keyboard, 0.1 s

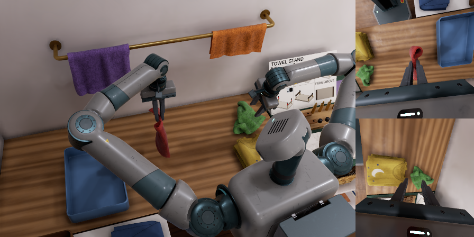R 341 1028 1018, -9 94 33, -25 -34 91, 46. L -76 968 912, 0 100 0, -97 0 -26, 11. Base. Camera 2099, 0 73 68, 100 0 0

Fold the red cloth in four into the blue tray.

L> x3
